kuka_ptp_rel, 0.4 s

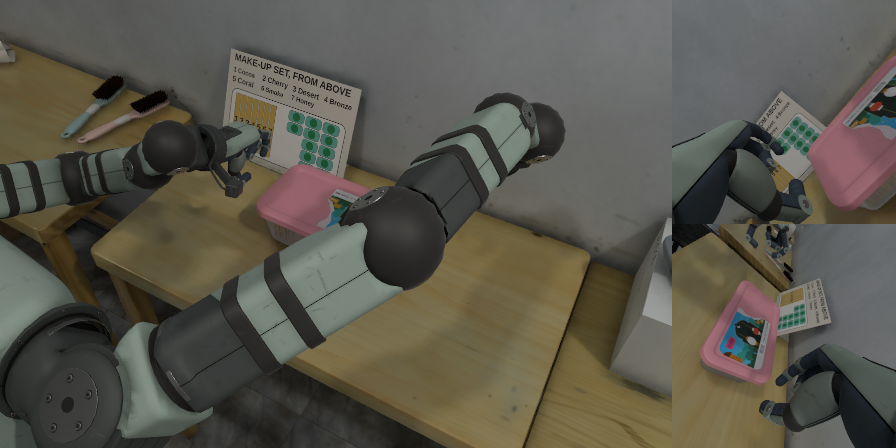R joints 123 34 39 54 34 -64 -110, 605 -292 195, 0 0 -100, 35 94 0, 12, tips 13 22 104, 13 57 105, 6 37 62, -8 34 55. L joints 58 12 120 119 -14 113 -130, 503 6 182, 33 3 -95, -94 -8 -33, 21, tips 14 -15 91, 14 -63 91, 5 -36 62, -8 -34 55. Torso joints 619. Base. Camera -13 -536 795, 57 42 -71, 59 -81 -1

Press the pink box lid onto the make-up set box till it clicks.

END
